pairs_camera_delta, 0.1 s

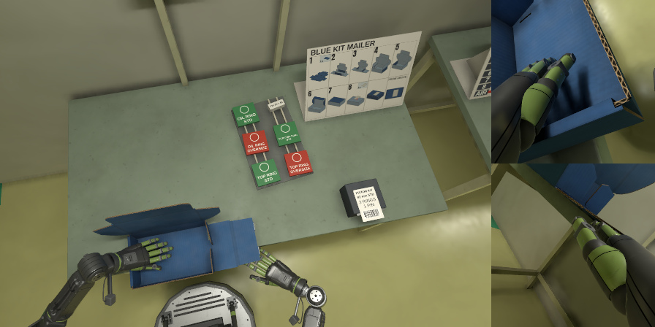R 60 400 1160, -50 1 87, -70 -59 -40, 30, tips 55 104 74, 27 143 97, 4 153 102, -17 142 101, -40 123 85. L -366 352 1090, -15 36 92, -92 29 -26, 33, tips 56 -103 75, 27 -143 97, 5 -158 96, -18 -145 98, -40 -123 85. Base. Camera 1945, 0 -34 -94

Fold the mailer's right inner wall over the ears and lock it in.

R: position x=+3 y=-26 z=-32 rotation rx=+0.1 ry=-1.6 rz=-4.2 grip=-1 thumb thumb_x=+0 thumb_y=+0 thumb_z=+0 index index_x=+0 index_y=+0 index_z=+1 middle middle_x=-1 middle_y=+0 middle_z=+0 ring ring_x=+0 ring_y=+3 ring_z=-4 little little_x=+0 little_y=+0 little_z=+0 | L: position x=-8 y=+10 z=+14 rotation rx=-3.7 ry=-5.9 rz=+1.4 grip=-16 thumb thumb_x=-1 thumb_y=-1 thumb_z=+0 index index_x=+0 index_y=+8 index_z=+8 middle middle_x=-4 middle_y=+24 middle_z=+22 ring ring_x=+0 ring_y=+5 ring_z=+5 | base forward=+0 left=+0 turn_left=+0.0
